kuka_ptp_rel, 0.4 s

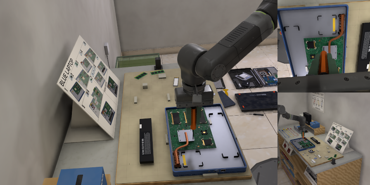R joints -56 45 68 0 67 118, 435 449 127, 0 0 -100, 88 47 0, 17. Torso joints 473. Base. Camera 226 1138 724, 42 -72 -55, -89 -44 -10

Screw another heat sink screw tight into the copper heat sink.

PTP_REL {A1 0.03, A2 -0.43, A3 -0.38, A4 0.18, A5 0.72, A6 -7.27}
GRIP(0.2)
